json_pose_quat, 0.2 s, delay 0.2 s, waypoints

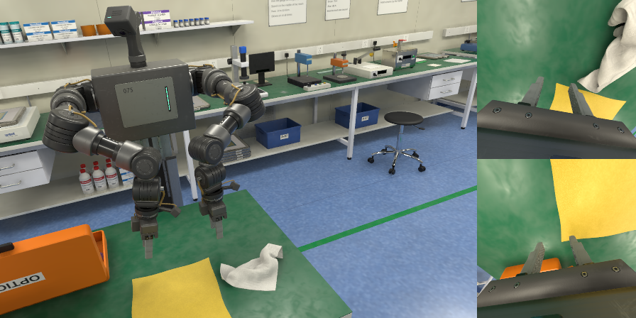R 559 -132 96, 0 -17 -99, 100 -2 1, 50. L 571 91 97, -1 0 -100, 100 -1 -1, 50. Base. Camera 1434 -149 777, -84 32 -43, 39 92 -6
{"right": {"position": [0.559, -0.132, 0.096], "rotation": [0.062, 0.711, 0.697, -0.060], "gripper": 0.050}, "left": {"position": [0.571, 0.091, 0.097], "rotation": [0.002, -0.712, -0.702, 0.001], "gripper": 0.050}, "base": [0.000, 0.000, 0.000]}

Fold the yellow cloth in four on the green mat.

{"right": {"position": [0.558, -0.130, 0.097], "rotation": [0.064, 0.712, 0.697, -0.057]}, "left": {"position": [0.570, 0.094, 0.097], "rotation": [0.001, -0.716, -0.699, 0.002]}, "base": [0.008, 0.000, -0.041]}
